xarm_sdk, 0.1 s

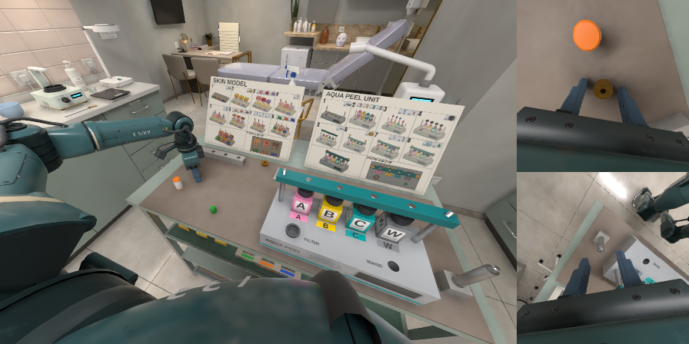R 348 -352 225, 0 0 -100, -76 65 0, 43. L 464 418 24, 0 0 -100, 71 70 0, 49. Base. Camera 107 30 478, 68 26 -68, 36 -93 0
right.set_servo_cartesian([348.3, -352.3, 224.5, -179.8, 0.0, -130.6])
right.set_gripper_position(331)
left.set_servo_cartesian([464.2, 418.0, 24.5, 179.9, -0.2, 134.5])
left.set_gripper_position(381)
base.move(0.0, 0.0, 0.0)

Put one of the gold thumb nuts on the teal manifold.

left.set_servo_cartesian([464.0, 417.9, 24.5, 180.0, -0.2, 134.5])
left.set_gripper_position(149)
base.move(0.0, -0.2, 0.0)
